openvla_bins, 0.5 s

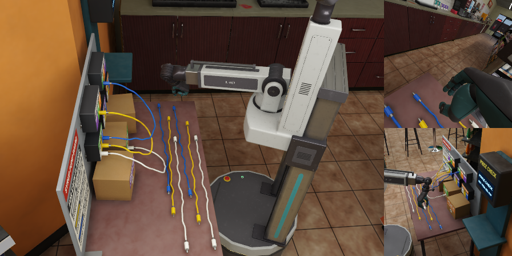R -75 -193 1945, -24 58 78, 90 -15 40, 23, tips 15 28 122, 23 67 123, 6 67 123, -9 32 78, -19 32 70. Base. Camera 2095, 6 -74 -66

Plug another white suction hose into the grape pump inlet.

128 129 126 128 128 128 64 128 128 128 128 128 128 128 128 128 128 128 128 128 128 128 106 197 128
